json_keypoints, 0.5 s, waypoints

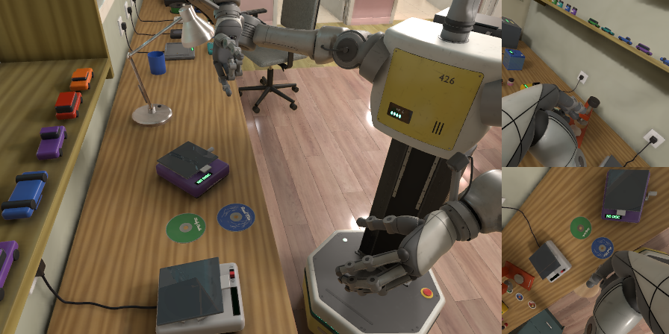R 473 -334 1213, 44 85 -27, 1 -30 -95, 61, tips 10 -2 135, 16 103 136, 7 47 80, -11 44 71. L 628 121 1114, 29 -83 -48, -94 -34 4, 104, tips 9 10 133, 25 -112 135, 7 -113 135, -11 -113 131. Camera 1035 274 1600, -56 -54 -63, -70 71 1
{"right": {"points": [419.2, -437.1, 1245.2, 472.2, -322.2, 1251.8, 472.8, -346.8, 1174.4], "thumb": [9.8, -2.3, 134.8], "index": [16.0, 103.1, 136.2], "middle": [6.5, 47.1, 79.6], "ring": [-10.6, 43.5, 70.6]}, "left": {"points": [593.9, 220.9, 1171.1, 570.1, 99.9, 1116.3, 686.1, 142.5, 1111.6], "thumb": [8.8, 9.9, 133.1], "index": [24.9, -112.5, 134.8], "middle": [6.5, -112.5, 135.3], "ring": [-11.4, -113.2, 131.3]}}

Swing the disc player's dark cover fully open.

{"right": {"points": [445.0, -405.6, 1178.4, 525.9, -308.5, 1176.6, 475.7, -300.4, 1115.4], "thumb": [9.7, -1.4, 133.5], "index": [16.0, 101.1, 134.9], "middle": [6.5, 47.6, 80.1], "ring": [-10.9, 43.5, 71.5]}, "left": {"points": [593.9, 221.0, 1171.0, 570.1, 99.9, 1116.2, 686.2, 142.4, 1111.5]}}
